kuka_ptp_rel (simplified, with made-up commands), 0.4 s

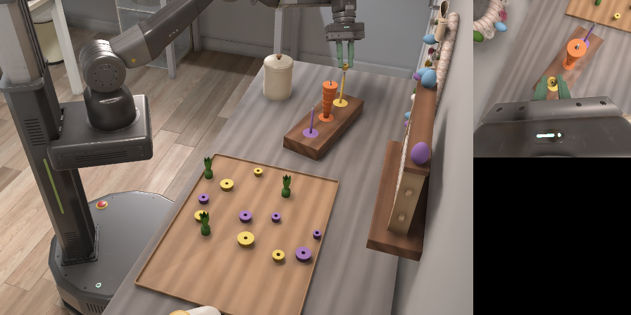R joints -11 70 28 -33 93 -72, 787 -39 188, -6 -57 -82, -99 10 0, 19. Torso joints 412. Base. Camera 229 -1293 934, 13 76 -64, 98 -18 -1

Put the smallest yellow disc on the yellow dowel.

PTP_REL {A1 0.04, A2 0.82, A3 1.22, A4 0.04, A5 -1.72, A6 1.09}
GRIP(0.5)
